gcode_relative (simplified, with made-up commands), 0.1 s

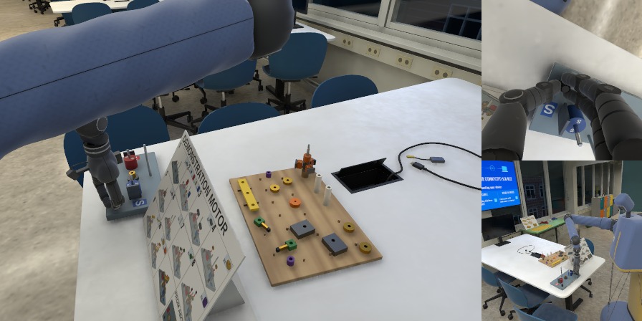R 530 -47 49, 3 6 -100, 35 94 7, 0, tips 0 -12 175, 15 8 177, -15 14 178. Base. Camera 123 -710 650, 71 43 -56, 51 -86 -1

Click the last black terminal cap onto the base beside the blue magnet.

G91 G1 X0.0 Y0.0 Z0.0 A0.0 B0.0 C0.0 S0.0
M100 (thumb) 0.0 -5.7 2.1
M100 (index) 0.0 4.1 1.5
M100 (middle) 0.0 5.5 2.0
